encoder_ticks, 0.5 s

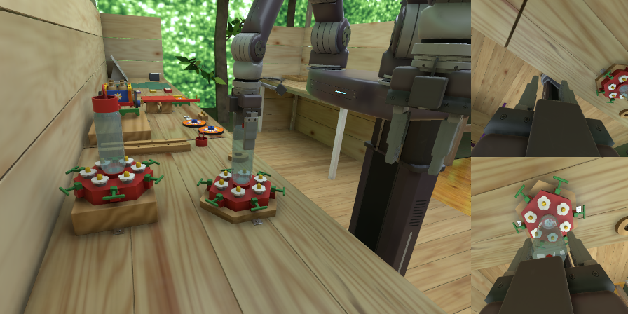R joints -36 32 34 82 -1 32 30, 397 56 180, 0 -1 -100, 11 -99 1, 70. L joints 53 14 17 125 0 23 -18, 237 423 267, 0 1 -100, 57 -82 0, 44. Torso joints 829. Base. Camera 564 734 405, -20 -91 -37, -98 20 4
1638,2416,2440,2979,2042,2407,2390,70,2649,2204,2242,3475,2046,2313,1844,44,829,0,0,2048

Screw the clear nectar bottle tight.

1638,2415,2439,2982,2043,2404,1691,70,2649,2204,2242,3475,2046,2313,1844,44,829,0,0,2048
